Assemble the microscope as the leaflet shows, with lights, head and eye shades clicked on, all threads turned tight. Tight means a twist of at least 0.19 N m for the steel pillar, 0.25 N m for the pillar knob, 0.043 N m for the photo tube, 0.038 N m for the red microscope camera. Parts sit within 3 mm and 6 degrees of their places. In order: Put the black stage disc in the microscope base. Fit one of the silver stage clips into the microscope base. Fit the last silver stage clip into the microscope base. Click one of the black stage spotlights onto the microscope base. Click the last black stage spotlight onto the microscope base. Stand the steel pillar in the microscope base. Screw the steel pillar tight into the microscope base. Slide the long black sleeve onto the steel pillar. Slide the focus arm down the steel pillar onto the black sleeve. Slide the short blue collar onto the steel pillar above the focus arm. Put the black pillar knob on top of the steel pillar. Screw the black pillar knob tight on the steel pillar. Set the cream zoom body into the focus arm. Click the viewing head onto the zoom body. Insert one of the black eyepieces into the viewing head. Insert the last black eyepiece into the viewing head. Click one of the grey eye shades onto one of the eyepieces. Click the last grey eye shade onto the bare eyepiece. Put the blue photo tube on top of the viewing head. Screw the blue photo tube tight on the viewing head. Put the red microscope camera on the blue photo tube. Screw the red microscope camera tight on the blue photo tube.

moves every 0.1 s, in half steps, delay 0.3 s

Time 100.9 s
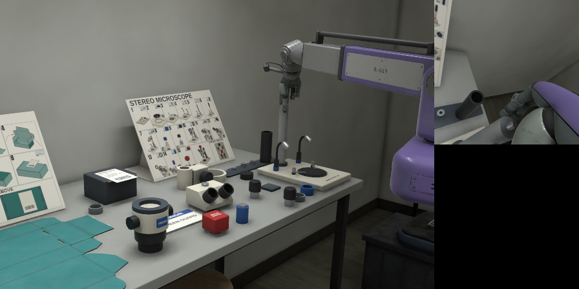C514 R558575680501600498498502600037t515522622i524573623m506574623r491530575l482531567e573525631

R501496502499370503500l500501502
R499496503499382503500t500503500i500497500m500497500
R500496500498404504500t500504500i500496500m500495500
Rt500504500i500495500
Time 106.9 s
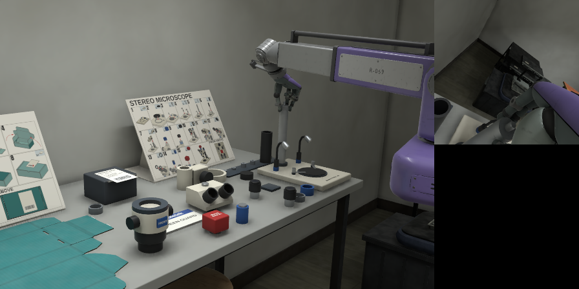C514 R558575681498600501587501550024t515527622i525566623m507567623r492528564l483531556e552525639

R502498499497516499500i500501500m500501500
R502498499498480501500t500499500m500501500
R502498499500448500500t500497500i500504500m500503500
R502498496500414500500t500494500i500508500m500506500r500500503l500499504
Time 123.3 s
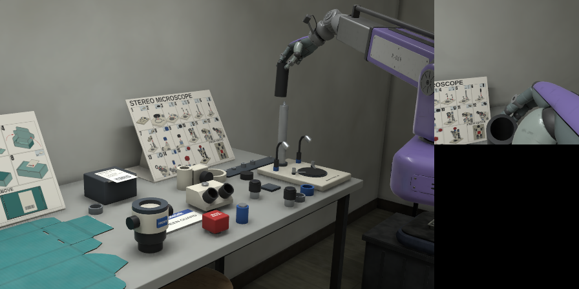C514 R557538685444581481470502595036t514518622i523570623m506570623r492529564l483531556e601504646

R502510499
hold
hold
hold
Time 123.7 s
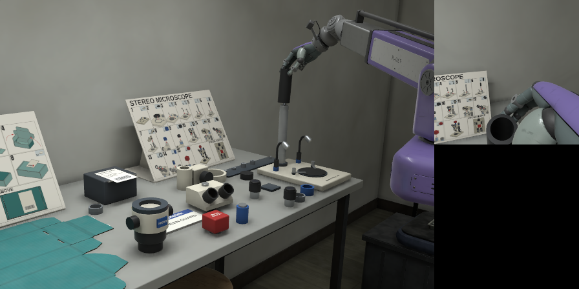C514 R559543682444581481470502595036t514518622i523570623m506570623r492529564l483531556e603508641

R499500498501502497500
R499504498501502494500
R499510496503500493500
R501516497
R501524497
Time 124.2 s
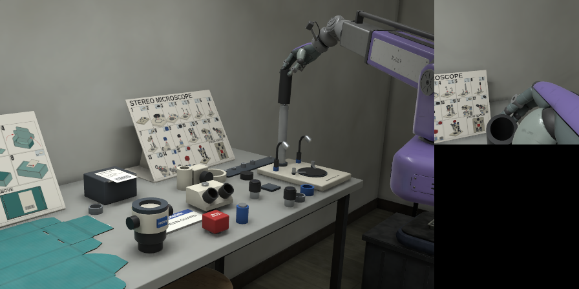C514 R559544682445581482471502596036t514518622i523570623m506570623r492529564l483531556e603508641

R502534499
R501552497
R501570497
R499584498
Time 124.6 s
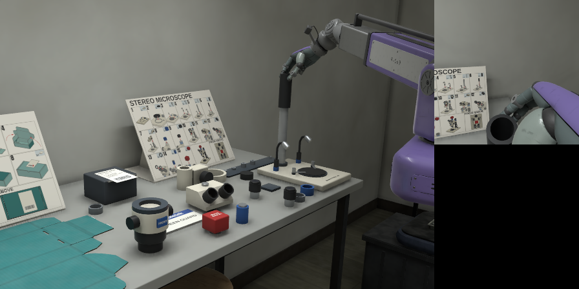C514 R559548682447583482471502596036t514518622i523570623m506570623r492529564l483531556e602511641

R502590499
R502590499
R502590499
R501588497
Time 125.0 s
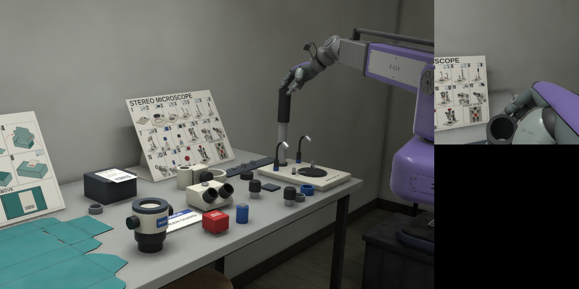C514 R559563682447583482471502596036t514518622i523570623m506570623r492529564l483531556e602522640

R501586497
R502580499
R502572499
R502556499
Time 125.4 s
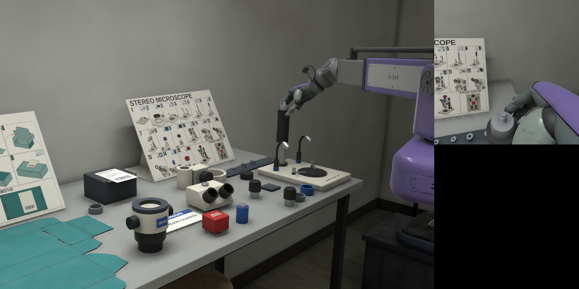C514 R559581682447583482470502596036t514518622i523570623m506570623r492529564l483531556e602538640

R501542497
R501528497
R499520498
hold
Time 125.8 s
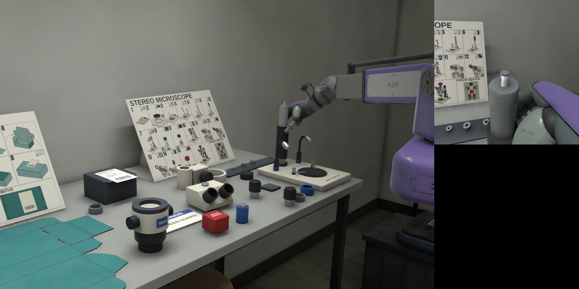C514 R559595682447583482471502596036t514518622i523570623m506570623r492529564l483531556e602550641

R502500499
hold
hold
Rt501512497i500494499m500494498r500500499
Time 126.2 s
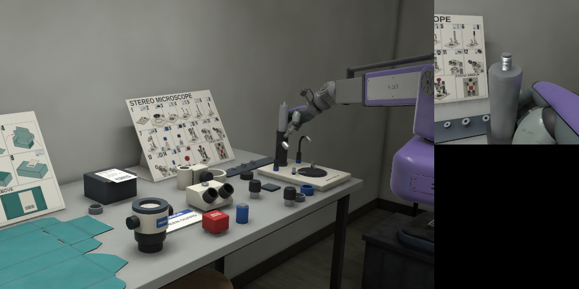C514 R559599682447583482471502596036t514518622i523570623m506570623r492529564l483531556e602554641

Rt499500500i499500500m499500500r500499500
Rt500499500i500501500m500501500r499500500
Rr500500499
Rt500499500i500501500m500501500r500500499
Rm500501500
Rt500496500i500505500m500505500r500500501l500500501
R499500498500502500500t500494500i500509500m500510500r500500503l500500505
Rt500494500i500510500m501510500r499501509l500499507
Rt500497500l500501507
Rt501500500l500501505
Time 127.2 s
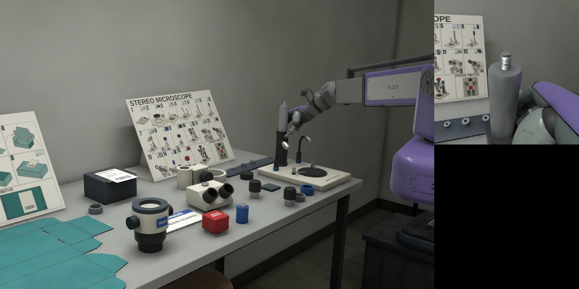C514 R559599682447583482471502596046t514514622i523575623m505575623r492529565l483530557e602554641

Rr500501503
Rt500501500i500501500r500501503l500501502
Rr500501503l500501502
Rr500501503l500501505
R506490501l500501505
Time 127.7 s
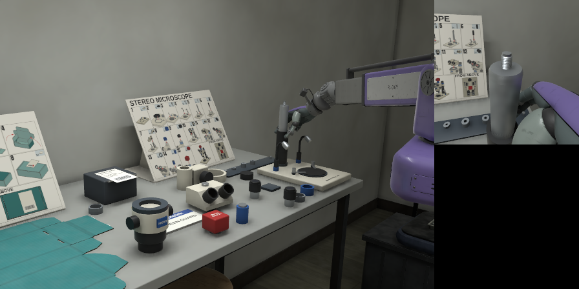C514 R559599682447583483471502596057t515511622i523583623m506584623r492530574l482531565e601555640

R515476504
R524460508500498500500
R528450510499496498500
R528446512501488494500
R524442518505476487500
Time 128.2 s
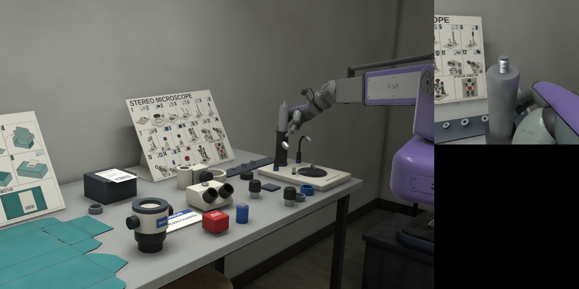C514 R560597682447583483471502596057t515511622i523584623m506584623r492531578l482532570e602553641

R520444518508468483500
R513452515509468484500
R505464511507472488500
R503476508506480491500
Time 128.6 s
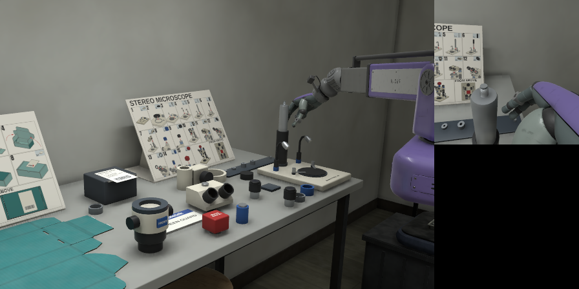C514 R565587685452585480463502593057t515511622i523584623m506584623r492531578l482532570e607543645

R501484504503486493500
hold
hold
hold
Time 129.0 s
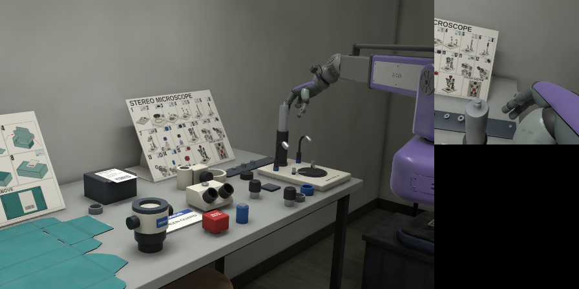C514 R568580687465590476447501585057t515511622i523584623m506584623r492531578l482532570e607535653

Rt500498500i500503499m500501499
Rt500487501i500516496m500509498r499502504l500501502
Rt499471498i499530489m499523495r497519525l497508516
Rt500461488i498538480m498537487r494559536l491536532
Rt498467483i498526484m498533485r496584520l488574518
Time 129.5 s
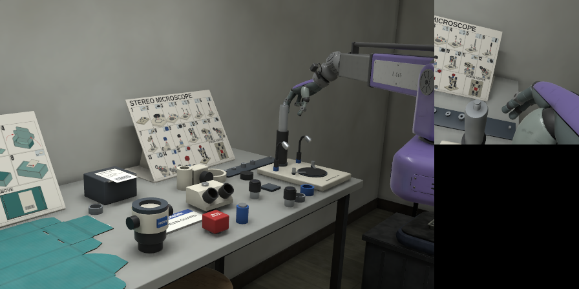C514 R568579688467591475444502583058t515511622i523585623m506584623r492531578l482532570e607534654

Rt500481485i499516487r500574497l488577492
Rt501493492m499512491l494552476
Rt501498497r501516491l500519484
Rm500504497r500509494l501507491
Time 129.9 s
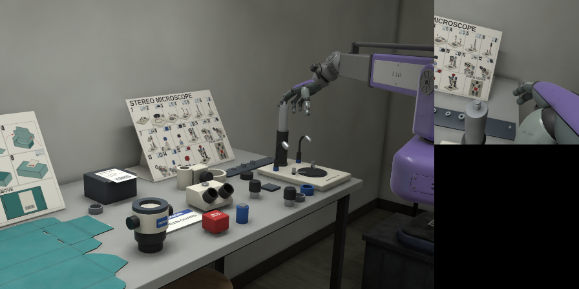C514 R568579688467591475444502583093t514470613i522624605m505620611r486587616l473570603e607534654

R493498493503496498500t500502502i500496504m500496505r500499502l503496504
R478500481505488494500t500506504i500493507m500491508r500494506l502496505
R456502467508478490500t501508507i500490509m500489509r500495505l501497504
R434502453513466487500t500508507i500495504m500495504r500495504l501498503
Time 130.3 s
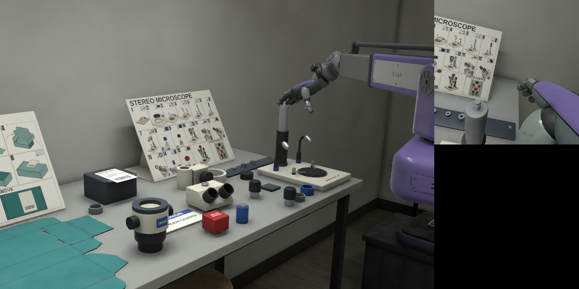C514 R568579688467591475444502583093t515463605i522630599m504632603r488630602l468621580e607534654

R416504441518456483500t500503503i500495504m500497503r500496503l501497503
R404508430524448481500t500502502r500496503
R400510428525446483500t500503502i500499500m500499500
R399512426526444485500t500506504i500498501m500498501
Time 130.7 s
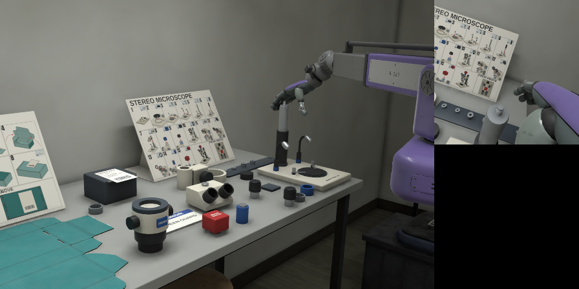C514 R560580682476594476433502575093t515471612i521621608m504622612r488624607l470618585e599533651

R400516428528444488500t500501500i499500500m500499500
R401520429529444490500t500499499i500500501
R402522431532444493500m500501500
R405524434531444496500
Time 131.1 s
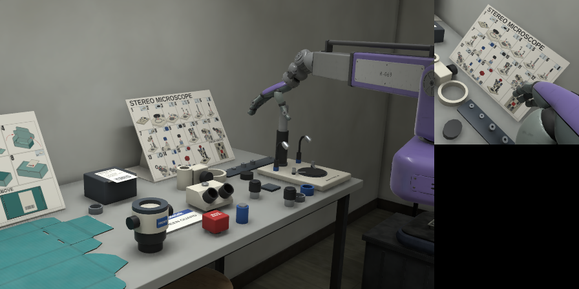C514 R541582669495599488411501545093t515475615i521619609m504620613r488620610l471615588e579532642

R406526433532444500500
R408530437531444503500
R410532438529444507500
R409534441528444510500
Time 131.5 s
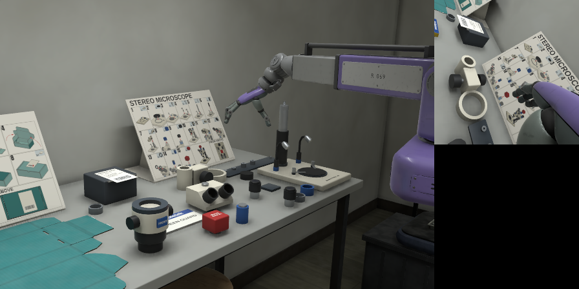C514 R522587656502600509400501508093t515475615i521619610m504620613r488620610l471615588e561535631

R413536443528446512500
R416538448527448515500
R425540454524450518500
R434538463521456517500
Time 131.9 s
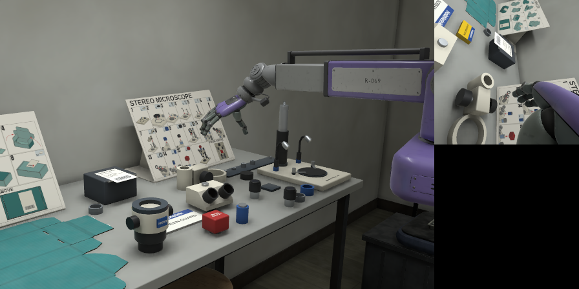C514 R502594644491595529405501469093t515475615i521619610m504620613r488620610l471615588e547542621

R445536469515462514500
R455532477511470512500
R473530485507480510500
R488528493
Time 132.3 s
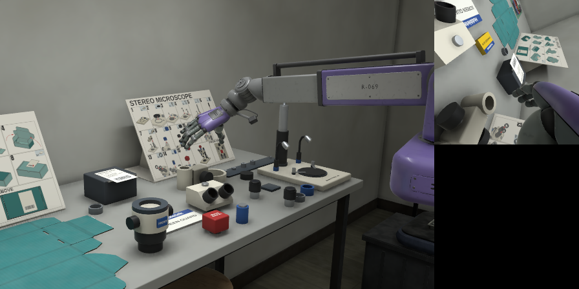C514 R486601635470587539421500439093t515475615i521619610m504620613r488620610l471615588e537552616

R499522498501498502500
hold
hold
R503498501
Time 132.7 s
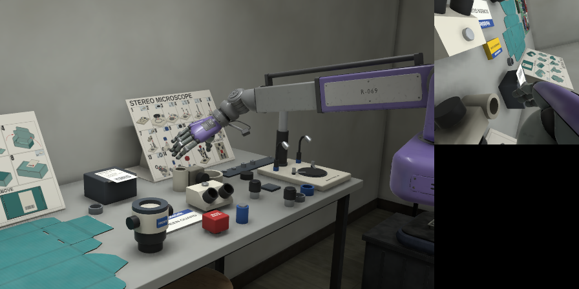C514 R479608632459583538431500427093t515475615i521619610m504620613r488620610l471615588e533559616

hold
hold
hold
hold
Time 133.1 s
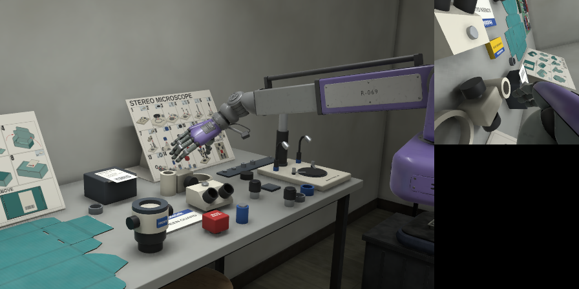C514 R478609632459583539431500427093t515475615i521619610m504620613r488620610l471615588e532560616

R503498501
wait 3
R490494485
R477490470
R462486451
R454484439
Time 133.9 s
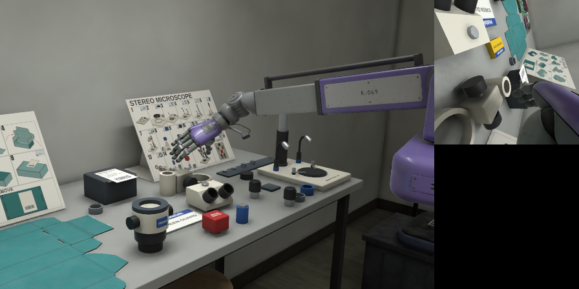C514 R479609632459583539431500428093t515475615i521619610m504620613r488620610l471615588e533560616

R457486440500498500500
R465492452
R478506471
R492518488
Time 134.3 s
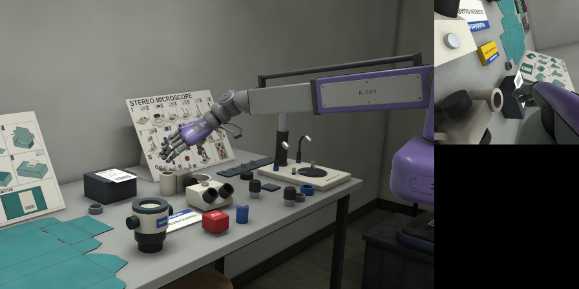C514 R470607622459583539431500428093t515475615i521619610m504620613r488620610l471615588e527559609

hold
R503504501
hold
hold
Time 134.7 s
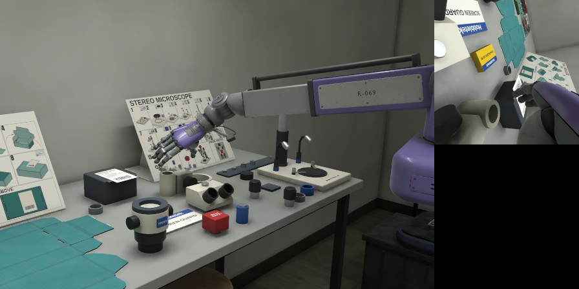C514 R466609617459583538431500427093t515475615i521619610m504620613r488620610l471615588e522559604

hold
R502516499
R502534499
R502548499
R503548501
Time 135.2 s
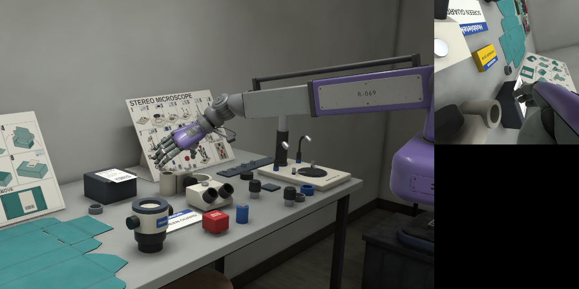C514 R466609617459583538432500427093t515475615i521619610m504620613r488620610l471615588e522560604

R503542501
R503534501t500502501i500496503m500497502r500498502
R502520499t500506502i500493505m500494504r500495504l500497503
R502510499i500492505m500494504r500494504
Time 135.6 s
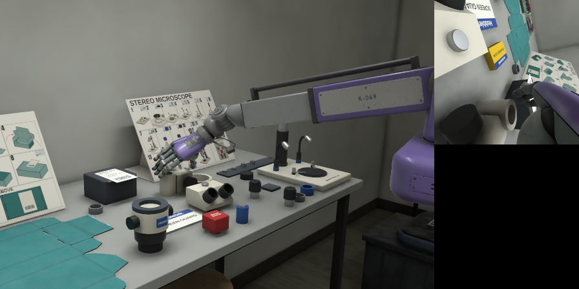C514 R466619617459583538432500427093t515475615i521619610m504620613r488620610l471615588e522568604

Ri500492504m500495503r500493504l500497503
Rt500502501i500492504m500495503r500493504l501496503
Rt500498499i500498501m500495503r500494503l501495504
Rm500495503r500495503l500495504
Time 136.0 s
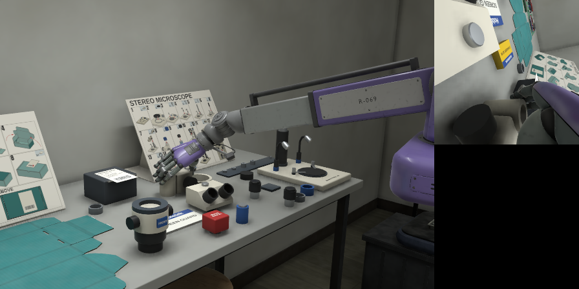C514 R466623617459583538432500427093t515480617i521611615m504615617r488615614l471612590e522572604

Rt501505502i500495502m500499500r500495502l500494504
Rt501516505i500490503m500496500r500498501l500494504
Rt501525506i499486504m500493500r500496502
Rt501524505i499485504m500491501r500495502
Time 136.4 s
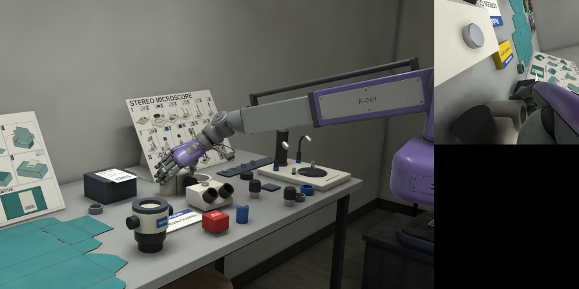C514 R466623616459583538432500427093t515479616i521609616m504611620r488608618l472607595e522572604

Rt502524505i499483505m500490503r500493503l500498501
Rr501491503
hold
Rt501524504r501493502
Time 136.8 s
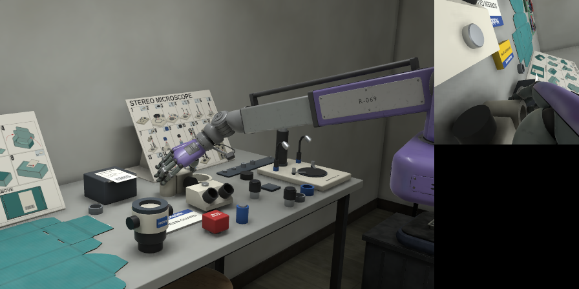C514 R467623617459583538432500427093t514485619i522607617m504609619r487608619l472601598e522572604

hold
R506492505498504501500
R514478510498508501500
R532458519498516501500t500522503i498482505m500489502r502495502
R554440529499526503500t496522503
R574428541501534502500t491522502i498481505r502495502
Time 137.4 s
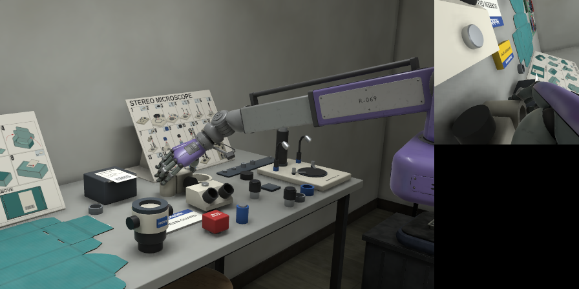C514 R467622617460583539432501427093t515485620i522607617m504610620r487607619l472600599e522571604

R587418550500540500500
R592414556502542499500t489521502i498480505r503494502
R594414560502542499500
R594416560502542499500t489521502i498481505
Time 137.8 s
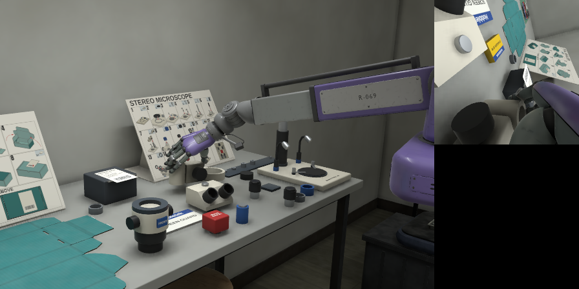C514 R476613623465583544421499439093t520485620i522608617m504609621r487606619l472600599e531563603

R592416561502540499500
R593414562502540499500t488521502m501489502
R593414562502540499500
R593414562502540499500
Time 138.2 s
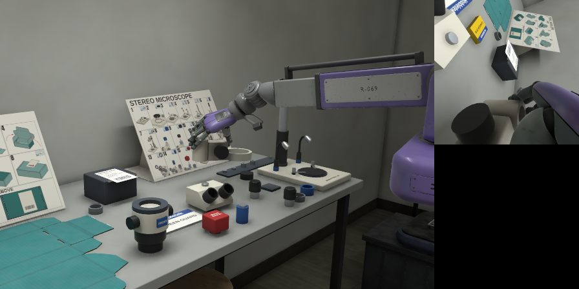C514 R495597635479583552407499464093t518485620i522607617m504609621r487606619l472600599e547549603

R593418562502540499500t490520502r504492502
R596418563502540499500
R598420562502542496500
R602422561502544496500
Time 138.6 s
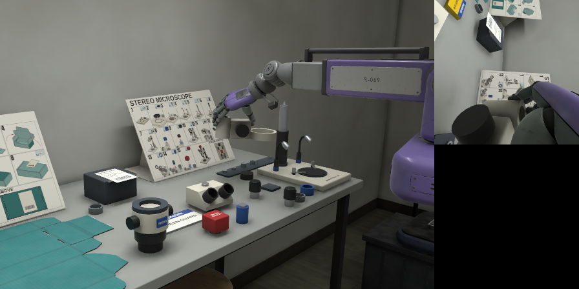C514 R514581647494583555400499490093t516485620i523607618m505609621r487607619l472600599e559536605

R604426560503546498500
R600432555502546499500
R598438552501548497500
R588450544501544497500t492519502m500488502r503494502
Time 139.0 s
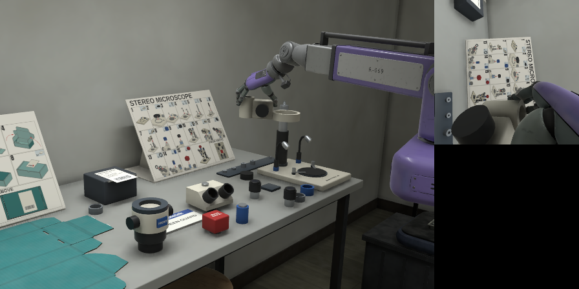C514 R534566660510583554402500519093t515485620i523607618m505609621r488606619l472600599e569524609

R577460539502538496500
R561476529502530496500
R546492522501524497500t493519502i497481505r503492502
R528508512501516497500
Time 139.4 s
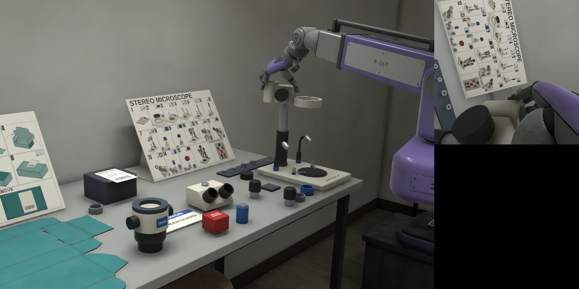C514 R553555670526583548412499548093t515485620i523607618m505609621r488607619l472600599e577515613

R513518505
R503516498t494519502i496481505r503494502
R501508497
hold
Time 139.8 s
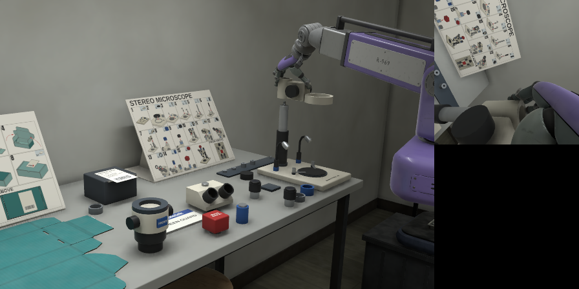C514 R564554675535583543422500563093t515484620i523607618m505609621r488606619l472600599e580514615

hold
Ri496480505m500487502r503492502
hold
hold
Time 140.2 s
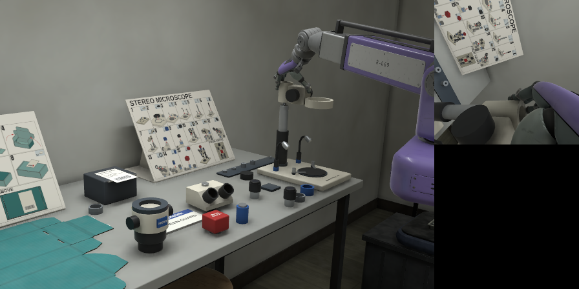C514 R564557675536583544423500563093t516484620i523607618m505609621r488606619l472600599e580516615

hold
R499494496
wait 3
R501504497497498499500
R501512497
R501516497497498499500t494519502r504492502
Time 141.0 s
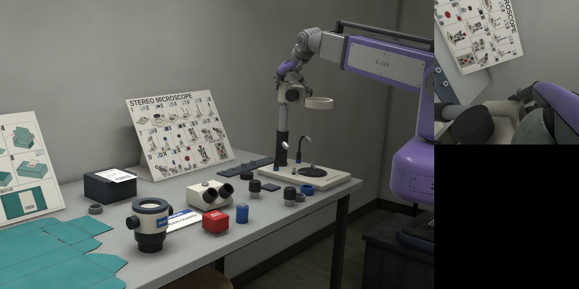C514 R564557675536583544423500563093t516484620i522607618m505609621r488605619l472600599e580516615

R501516497
R501524497
R501534497
R501550497
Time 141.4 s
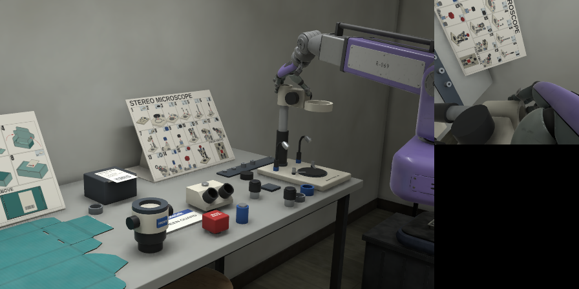C514 R564560675535583543422501562093t516484620i522607618m504609621r488605619l472600599e580518616

R501560497
R502564496
R502558496
R501546497
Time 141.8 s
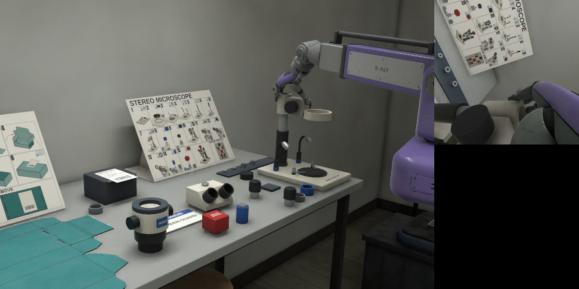C514 R564569675535583543422501562093t517484620i522607618m504608621r488605619l472600599e580524616

R501534497
R501522497t491520502m501487503r505492502
R502514496
hold
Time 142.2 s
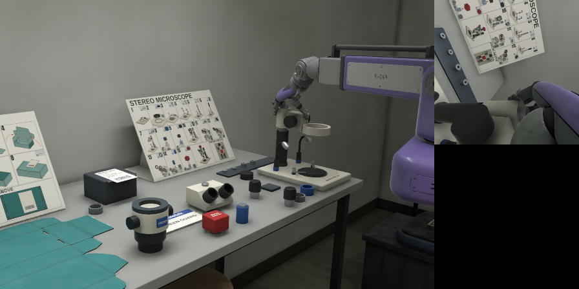C514 R564581675535583543422501562093t517484620i522607618m504608621r488605619l472600599e580535616

Rt493519502m501487502r505493502
hold
hold
hold
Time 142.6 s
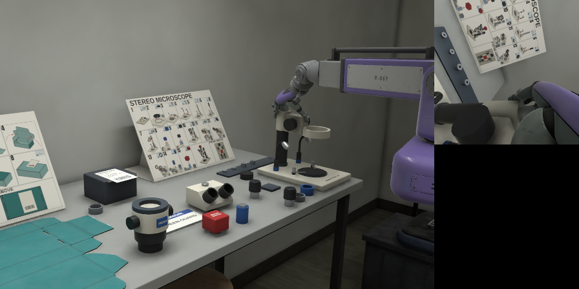C514 R564583675535583543422500562093t515484620i522607618m504609621r488607618l472600599e580537616

R502504496
R502506496501500497500
hold
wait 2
R502496499
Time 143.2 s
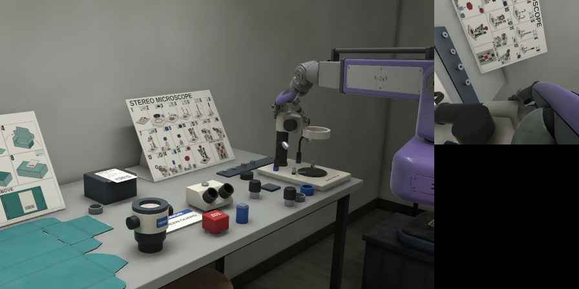C514 R563583675535583543422500562093t515484620i522607618m504609621r489608618l472600599e580538615

Rt495519502i497482504m501488502r504490503
R501496497500500500500
hold
R501496497
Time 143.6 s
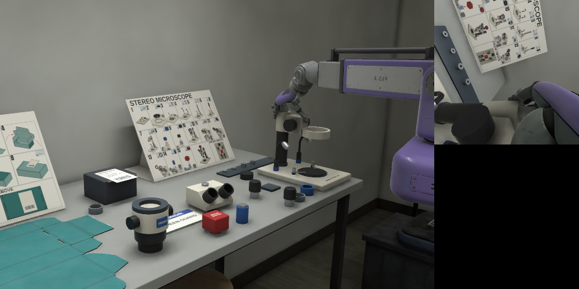C514 R563583675535583543422501562093t516484620i522606618m504608621r489608618l472600599e580538615

Rr502492503
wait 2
Ri498484504r502488504
R502502499t497510502i499492503m501494501r501494502
R503506498t500501500i499500500m500501500r500501500
R504508495501500502500t500499500i500500499l500501500
Rt499499499i500500499m500501499r501500500l500501499
Rr502497501l500502499
